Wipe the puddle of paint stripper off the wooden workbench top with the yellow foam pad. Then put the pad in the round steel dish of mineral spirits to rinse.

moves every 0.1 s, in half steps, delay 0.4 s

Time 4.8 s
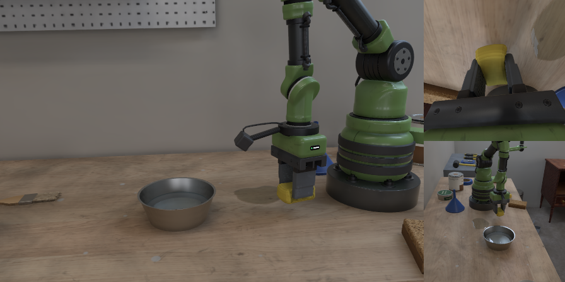C516 R541565389500600499465501594031

hold
R501500506
hold
hold
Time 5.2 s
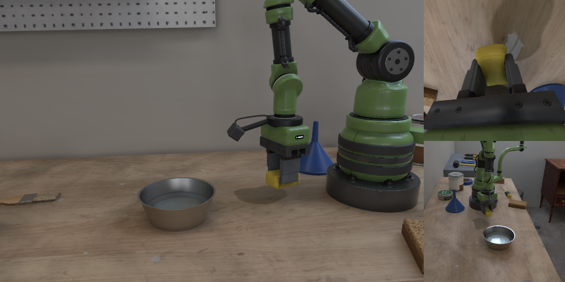C516 R538565406500600499461500592031

R500504500
R500526502
R501548504
R501560506
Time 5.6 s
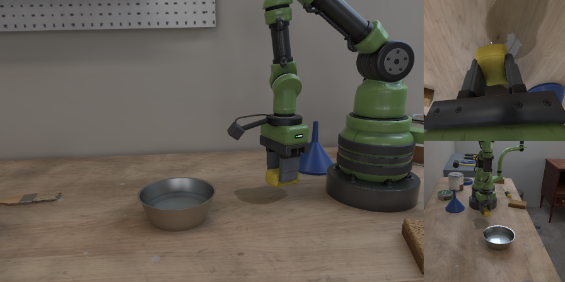C516 R538565407500600500461500592031

R502556510
R505538529
R507520550
R502508565
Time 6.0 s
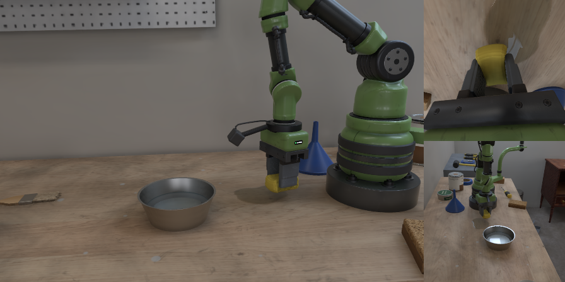C516 R538569408500600500461500592031

R493504571
R481502571
R472502566
R459502550
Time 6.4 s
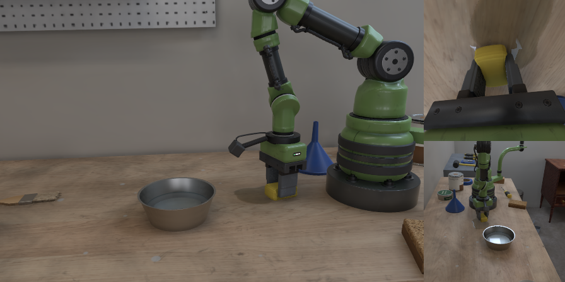C516 R539575412500600500461500592032

R446500528
R442500503
R444500484
R467500465
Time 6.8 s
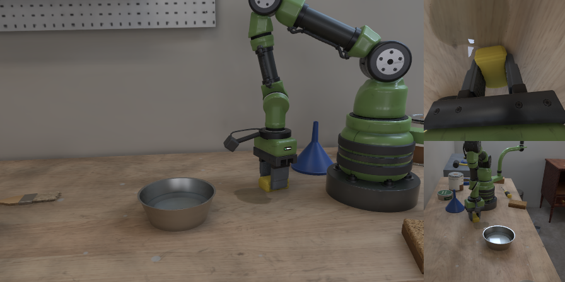C516 R536575423500600499461500592032

R491500453
R510500445
R520500441
R524500441
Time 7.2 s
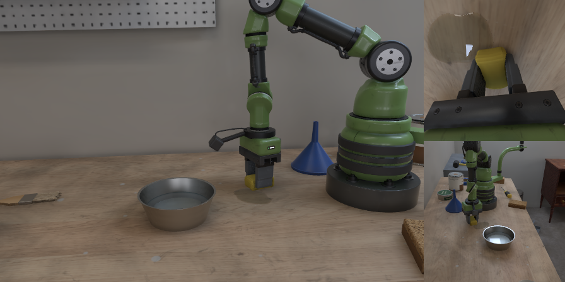C516 R528575424500600500461500592032

R525500440
R527500440
R524500441
R504500444
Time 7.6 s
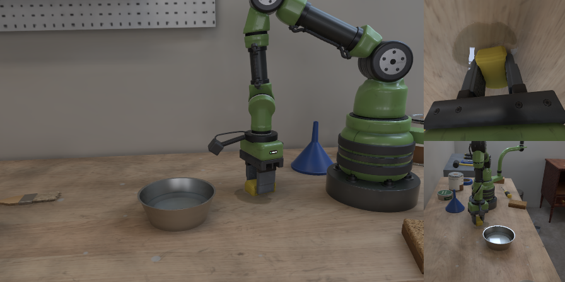C516 R529575415500600500461499592032

R481502451
R459500465
R447500479
R450500505
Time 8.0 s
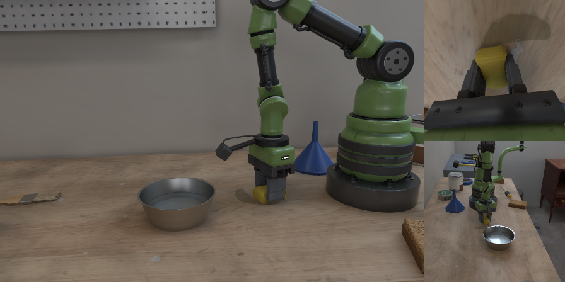C516 R533575406500600501461499592032

R459500530
R468500547
R471500554
R474500558
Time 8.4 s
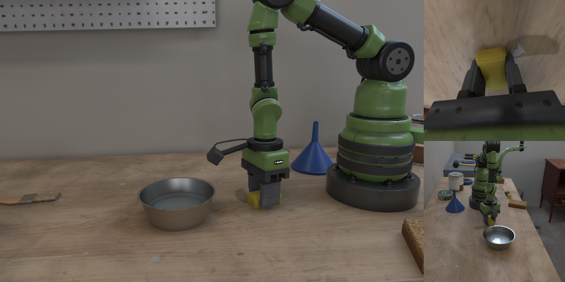C516 R527575401500600500461500592032

R475500560
R475500560
R475502560
R475502560
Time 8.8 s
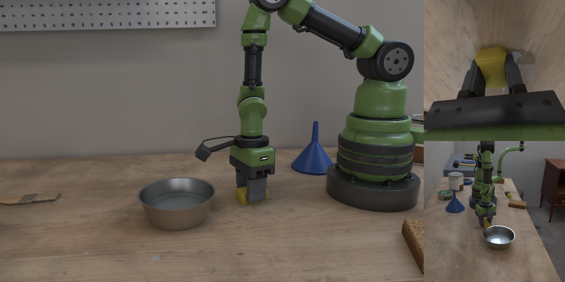C516 R522575408500600500461500592032

R476496557
R481472542
R486444523
R488410502
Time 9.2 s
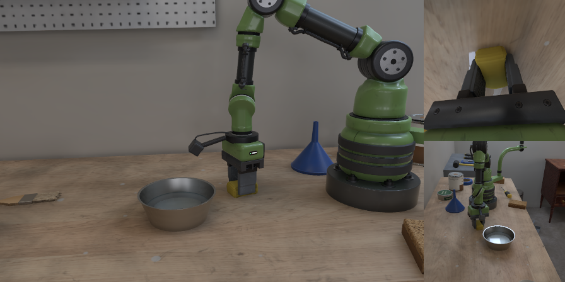C516 R518575417500600500461500592032

R483392487
R472406471
R464434460
R471464465
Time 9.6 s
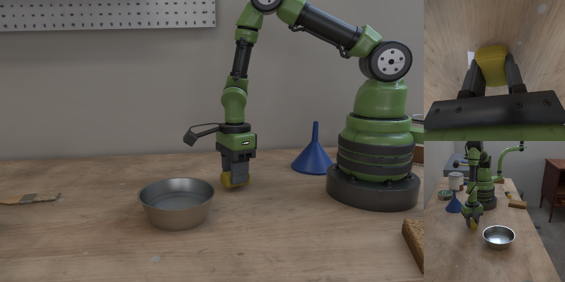C516 R515570423500600500461500592032

R481482477
hold
R497498496
hold
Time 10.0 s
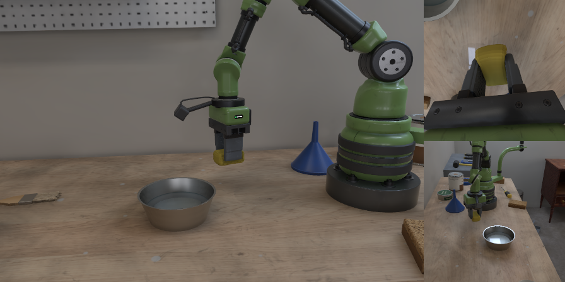C516 R511556419500600500461500592032

hold
R482500481
R464500460
R439500432
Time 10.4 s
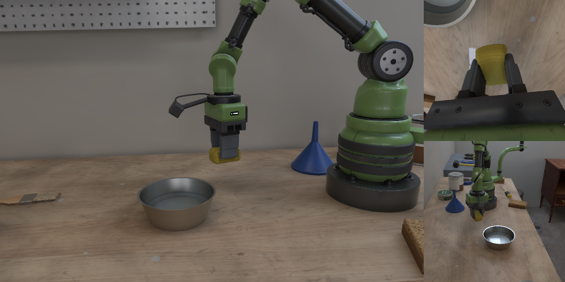C516 R509555417500600500461500592031

R420500411
R408500397
R407504395
R420528409
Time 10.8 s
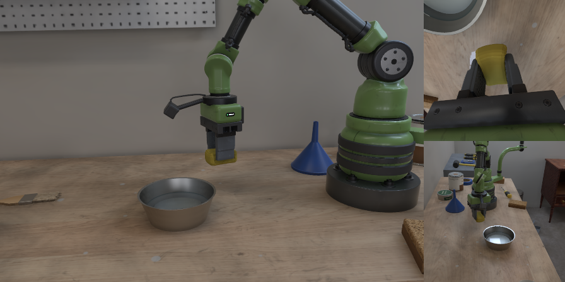C516 R506555413500600500461500592031

R438554430
R461576456
R481584477
R492574491
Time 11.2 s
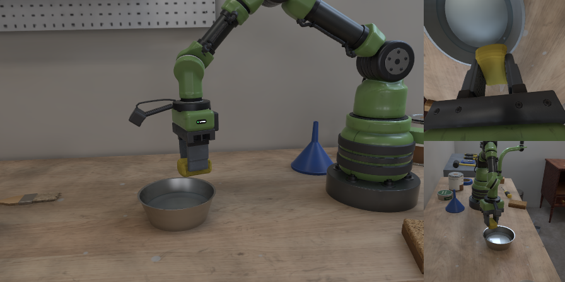C516 R492555398500600501461500592031

R498558498
R498536500
R500518500
hold
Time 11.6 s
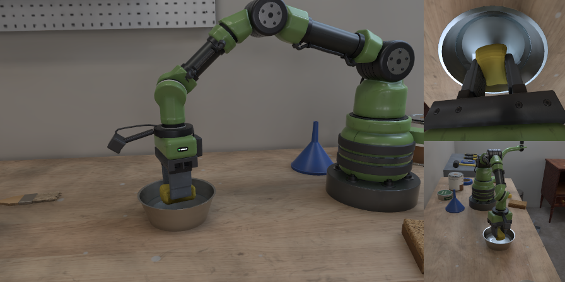C516 R486567391500600500461500592031

hold
hold
R500500500500500500526
hold
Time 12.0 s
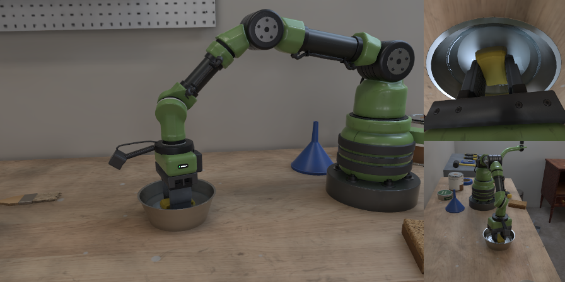C516 R486572391500600500461500592032

hold
hold
R500498500
R500480500
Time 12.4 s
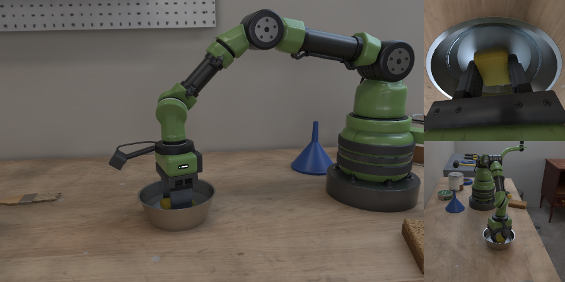C516 R486572391500600500461500592051

R500458500
R500426500
R500402500
R500388500
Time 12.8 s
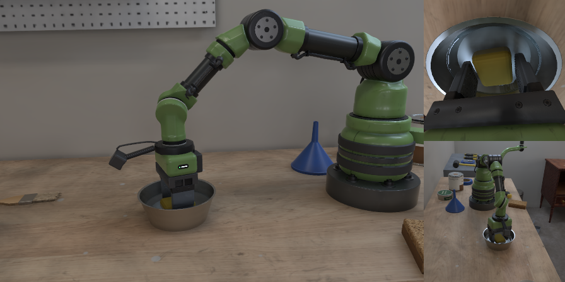C516 R486572391500600500461500592058

R500386500
R500402500
R500424500
R500452500
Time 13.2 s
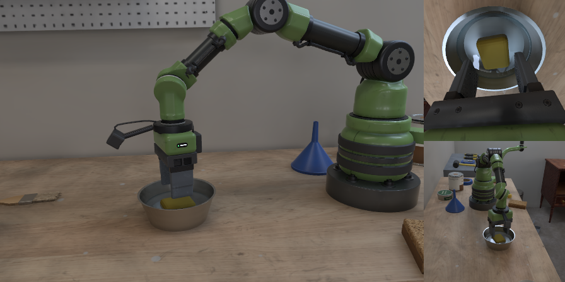C516 R486561391500600500461500592058

hold
hold
hold
hold
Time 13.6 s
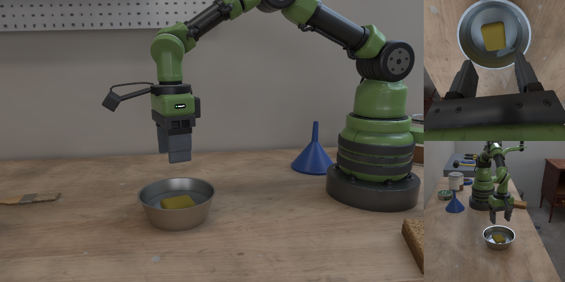C516 R486546391500600500461500592058

hold
hold
hold
hold
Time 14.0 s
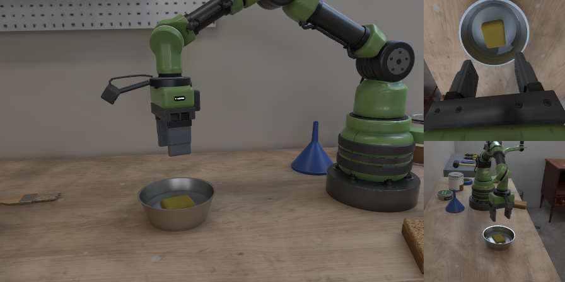C516 R486544391500600500461500592058

hold
hold
hold
hold
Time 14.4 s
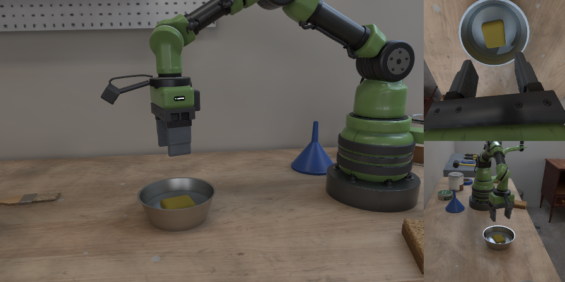C516 R486544391500600500461500592058

hold
hold
hold
hold
